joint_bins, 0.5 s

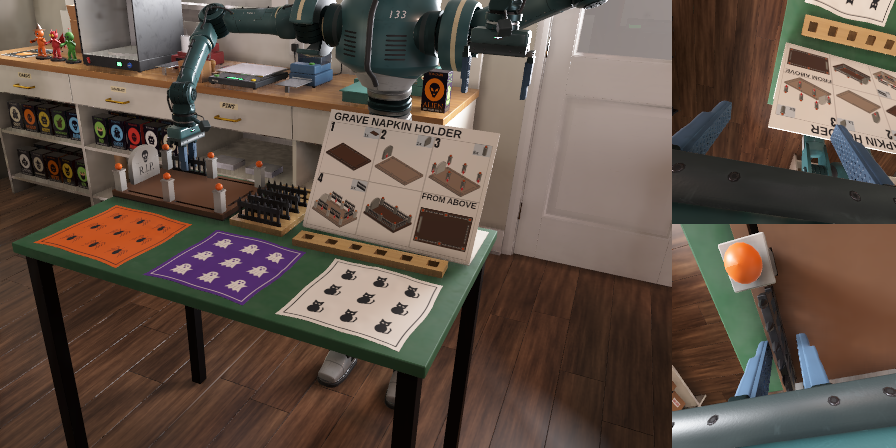R joints 65 89 -99 103 81 -57 -74, 313 -487 45, -1 0 -100, 100 1 -1, 28. L joints -15 116 27 110 117 -90 30, 374 371 374, 0 0 -100, 0 -100 0, 110. Torso joints 459. Base. Camera 1633 599 634, -82 -38 -42, -43 90 2

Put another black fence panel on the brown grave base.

143 146 152 152 136 89 130 65 128 128 128 128 128 128 128 255 128 128 128 128
